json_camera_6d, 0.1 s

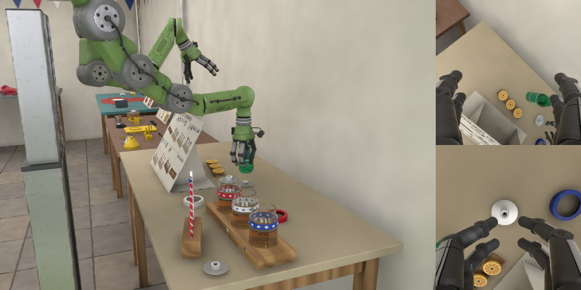R 102 66 1491, 2 97 25, -59 21 -78, 28, tips 18 -22 147, 18 22 147, -18 22 147, -18 -22 146. L -74 -327 1769, 45 74 50, 83 -14 -54, 126, tips 18 74 147, 18 -74 147, -18 -74 147, -18 74 147. Base. Camera 543, -1 -97 -25
{"right": {"position": [0.102, 0.066, 1.491], "rotation": [0.806, 0.133, -0.577, -0.592, 0.207, -0.779], "gripper": 0.028, "thumb": [0.018, -0.022, 0.147], "index": [0.018, 0.022, 0.147], "middle": [-0.018, 0.022, 0.147], "ring": [-0.018, -0.022, 0.146]}, "left": {"position": [-0.074, -0.327, 1.769], "rotation": [0.329, -0.656, 0.679, 0.829, -0.144, -0.541], "gripper": 0.126, "thumb": [0.018, 0.074, 0.147], "index": [0.018, -0.074, 0.147], "middle": [-0.018, -0.074, 0.147], "ring": [-0.018, 0.074, 0.147]}, "base": [0.000, 0.000, 0.000]}

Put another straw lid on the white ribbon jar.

{"right": {"position": [0.095, 0.068, 1.501], "rotation": [0.912, 0.093, -0.401, -0.411, 0.235, -0.881], "gripper": 0.028, "thumb": [0.018, -0.022, 0.147], "index": [0.018, 0.022, 0.147], "middle": [-0.018, 0.022, 0.147], "ring": [-0.018, -0.022, 0.147]}, "left": {"position": [-0.074, -0.327, 1.768], "rotation": [0.329, -0.656, 0.679, 0.829, -0.144, -0.541], "gripper": 0.126, "thumb": [0.018, 0.074, 0.147], "index": [0.018, -0.074, 0.147], "middle": [-0.018, -0.074, 0.147], "ring": [-0.018, 0.074, 0.147]}, "base": [0.000, 0.000, 0.000]}
